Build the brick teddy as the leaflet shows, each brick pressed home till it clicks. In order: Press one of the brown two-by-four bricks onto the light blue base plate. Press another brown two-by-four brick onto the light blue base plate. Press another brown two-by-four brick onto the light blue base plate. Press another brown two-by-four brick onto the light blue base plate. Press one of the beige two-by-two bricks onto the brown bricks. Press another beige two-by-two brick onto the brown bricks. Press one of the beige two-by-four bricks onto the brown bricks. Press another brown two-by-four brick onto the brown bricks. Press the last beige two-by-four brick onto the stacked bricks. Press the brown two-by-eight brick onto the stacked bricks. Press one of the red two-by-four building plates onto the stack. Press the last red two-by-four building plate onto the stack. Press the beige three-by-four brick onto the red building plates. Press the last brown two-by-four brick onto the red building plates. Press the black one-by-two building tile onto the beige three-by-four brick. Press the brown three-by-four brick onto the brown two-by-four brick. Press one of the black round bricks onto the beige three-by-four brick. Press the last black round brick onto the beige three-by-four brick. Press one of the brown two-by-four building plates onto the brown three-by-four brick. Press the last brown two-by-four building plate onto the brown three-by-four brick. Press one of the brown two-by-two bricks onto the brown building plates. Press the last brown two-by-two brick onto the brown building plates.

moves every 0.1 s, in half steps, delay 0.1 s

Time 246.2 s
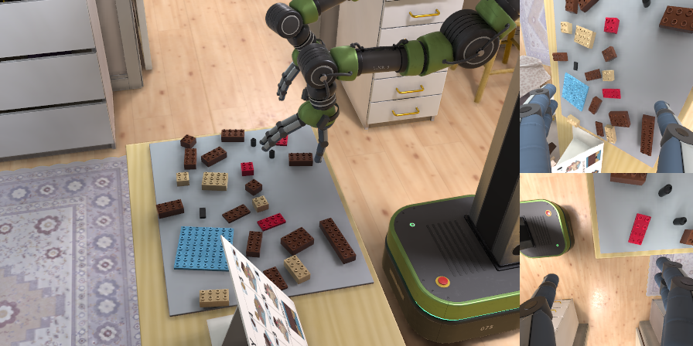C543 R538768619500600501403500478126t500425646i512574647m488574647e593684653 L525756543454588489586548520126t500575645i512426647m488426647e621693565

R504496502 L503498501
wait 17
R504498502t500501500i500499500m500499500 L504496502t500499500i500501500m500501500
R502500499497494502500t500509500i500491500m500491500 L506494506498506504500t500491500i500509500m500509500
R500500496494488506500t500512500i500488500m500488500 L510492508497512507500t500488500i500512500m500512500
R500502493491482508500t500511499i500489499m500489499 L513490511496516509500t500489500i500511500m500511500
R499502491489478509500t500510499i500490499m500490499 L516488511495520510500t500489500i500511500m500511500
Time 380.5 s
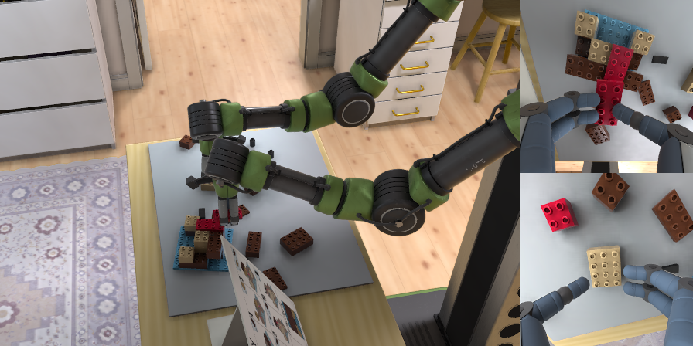C543 R476787557500600500495500400040t500471629i512528631m488528631e559734563 L484769501500600500494500600015t500516629i512484630m488484631e568726475

L464540468
L487552487
L500546496
L502526499
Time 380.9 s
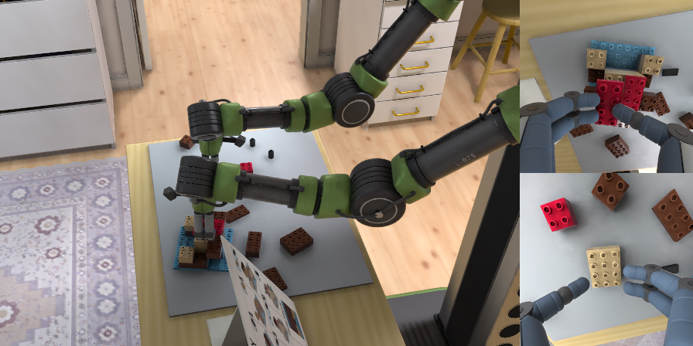C543 R476787557500600500495500400040t500471629i512528631m488528631e559734563 L477775495501600500504500600015t500516629i512484630m488484631e563721473

L503514501
hold
hold
hold
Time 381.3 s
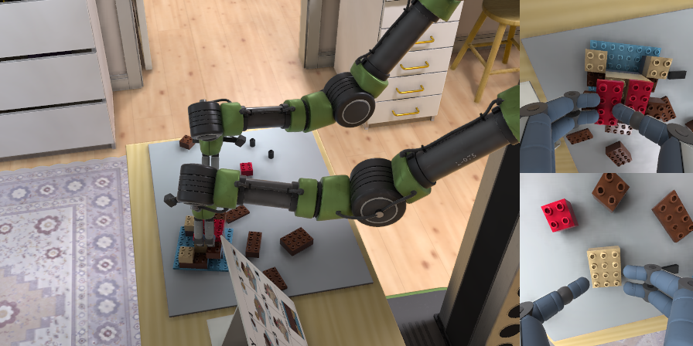C543 R476787557500600500495500400040t500471629i512528631m488528631e559734563 L477778495500600500504500600015t500516629i512484630m488484631e563721473

L504498500500502500500
hold
hold
hold
R502512499 L502498508501500502500
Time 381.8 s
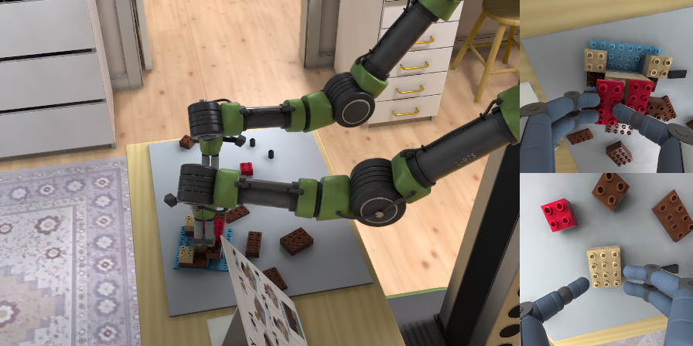C543 R476787557500600500495500400040t500471629i512528631m488528631e559734563 L477778495500600500505500600015t500516629i512484630m488484631e563721473

R502526499 L503500512
R502534499501500502500 L504502514501502502500
R503530501 L503504510
R504522500 L503506505
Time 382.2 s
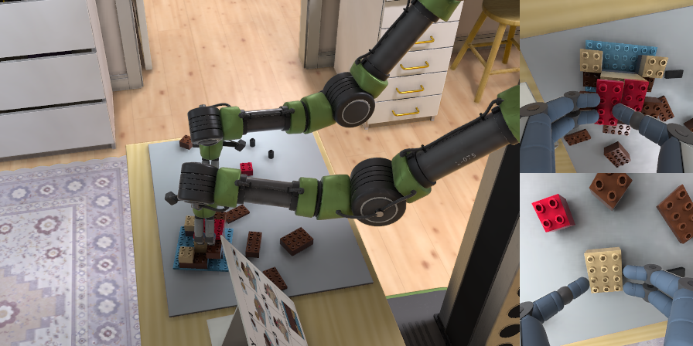C543 R476792557500600500495500400040t500471629i512528631m488528631e559734563 L477778497500600500506500600015t500516629i512484630m488484631e563722474

Rt500504500i500496500m500495500
R502506499t500505500i500495500 L503506501
Rt500505500i500495500m500495500 L503506501
Rt500499500i500495500m500499500 L502510499
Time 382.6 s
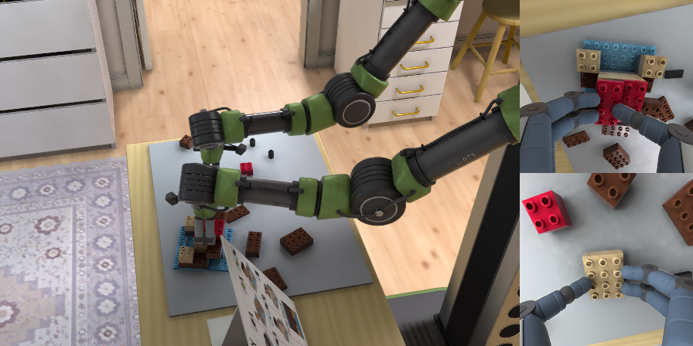C543 R476794556500600500495500400033t500474630i512524631m488524631e559734563 L477780498500600501506499600015t500516629i512484630m488484631e563722474

R503500501t500501500i500499500 L502514499498500501500
Rt500505498i500498499m500497499 L502518499494500501500
L503524501487500501500
Ri500497499m500496499 L503532501484500500500
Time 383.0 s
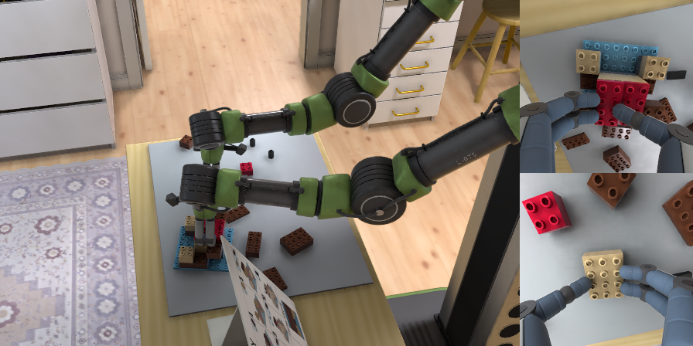C543 R476794557500600500495500400033t500474630i512524631m488524631e559734563 L477781498499600498506502600015t500516628i512484630m488484630e563721475

Rt500506497 L503536501479500501500
Rm500495498 L504532502472500500500
Rt500507497i500496498 L504530502468498501500
L503530498486500499500
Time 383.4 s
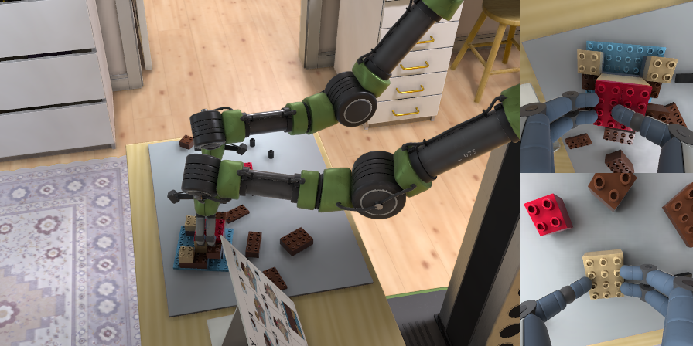C543 R477794557499600500495500400033t500474630i512524631m488524631e558734563 L477782498497599484506516599015t500514625i512482630m488482630e562720478

Rt500508497i500495498m500494498 L504528495512500497500
L504528491533500496500
Rt500509496i500494498m500493498 L504526491539500495500
L503518493528500497500
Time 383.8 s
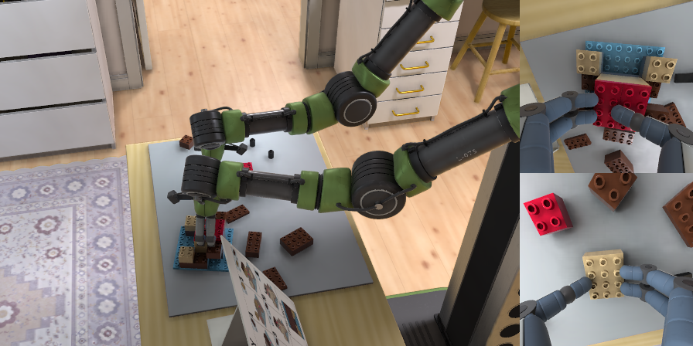C543 R476794557500600500495500400033t500474630i512524631m488524631e558734563 L477782498498600496506504600015t500515626i512482630m488482629e562721475

Rt500511495i500493497m500492497 L504510495
L503504498502498499500
R500500500 L504498500496498498500
Rt500512494i500492497m500491497 L504498500
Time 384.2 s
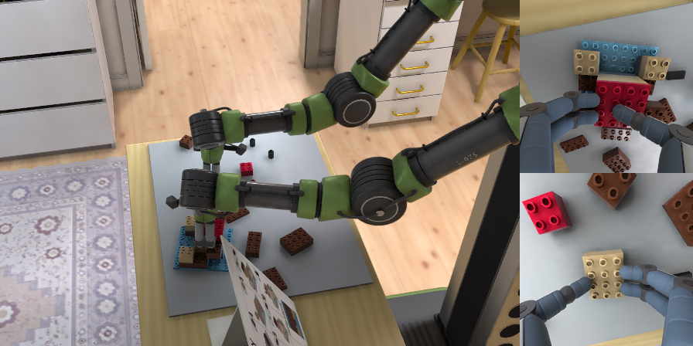C543 R476794557500600500495500400033t500474630i512524630m488524630e558734563 L477782498499600502506498600015t500516627i512484630m488484629e563721474

L504498500497500499500
Rt500513493i500491496
hold
Rt500514493i500490496m500490496
hold
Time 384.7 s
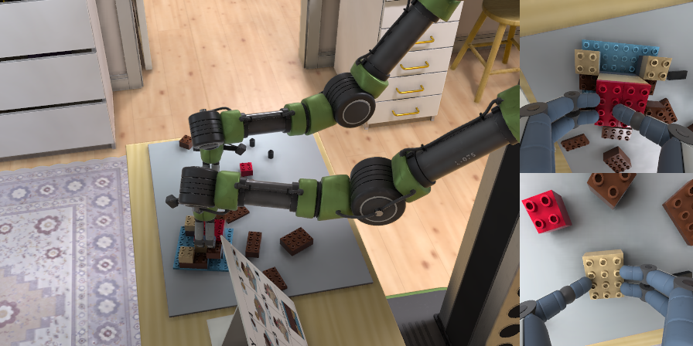C543 R476794556500600500495500400033t500474630i512524630m488524630e559734563 L477781498499600500506500600015t500516628i512484630m488484630e563722474

Lt500494497i500505498m500505498
L502498499t500501500i500501500m500501500
Lt500502500i500498500m500498500
L502496499t500503500i500497500m500497500
R502490499 L503488501
R502472499 L503472501
R501450486500488500500 L520462495t500501501i500499500m500499500
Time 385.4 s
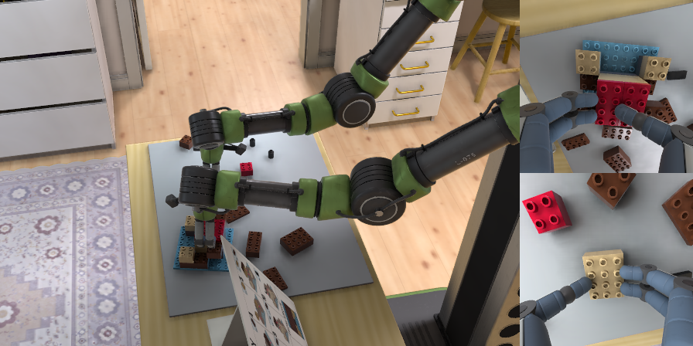C543 R476793556500600500495500400033t500474630i512524630m488524630e559734563 L477780498500600500506500600020t500519628i512481630m488482630e563722474

R498432459500466500500 L550458486t500501501i500499500m500499500
R498424427500440500500 L586468476500502500500t500509501i500491500m500491500
R497424402500418500500 L611482470500504500500t500515504i500485503m500485503
R493430385500404500500 L625496467t500513503
